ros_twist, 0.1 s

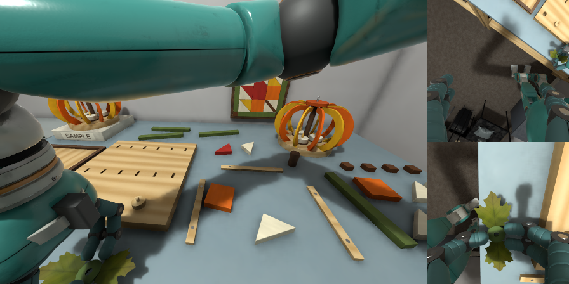R 330 68 4, 0 1 -100, 91 -41 0, 20, tips 0 -21 129, 12 16 130, -12 16 130. L 299 371 316, 0 0 -100, 0 -100 0, 126, tips 0 75 145, 12 -74 147, -12 -74 147. Base. Head -25 29. Camera 190 -39 236, 79 -37 -48, -43 -90 0

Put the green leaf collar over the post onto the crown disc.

right_twist: {linear: {x: 0.005, y: -0.036, z: 0.051}, angular: {x: 0.00, y: 0.00, z: 0.00}}
right_gripper: {position: 0.005}
right_thumb: {thumb_x: 0.000, thumb_y: 0.000, thumb_z: 0.000}
right_index: {index_x: 0.000, index_y: 0.000, index_z: 0.000}
right_middle: {middle_x: 0.000, middle_y: 0.000, middle_z: 0.000}
left_twist: {linear: {x: 0.000, y: 0.000, z: 0.000}, angular: {x: 0.00, y: 0.00, z: 0.00}}
left_gripper: {position: 0.126}
left_thumb: {thumb_x: 0.000, thumb_y: 0.000, thumb_z: 0.000}
left_index: {index_x: 0.000, index_y: 0.000, index_z: 0.000}
left_middle: {middle_x: 0.000, middle_y: 0.000, middle_z: 0.000}
cmd_vel: {linear: {x: 0.000, y: 0.000}, angular: {z: 0.00}}
head: {pan: 0.00, tilt: 0.00}
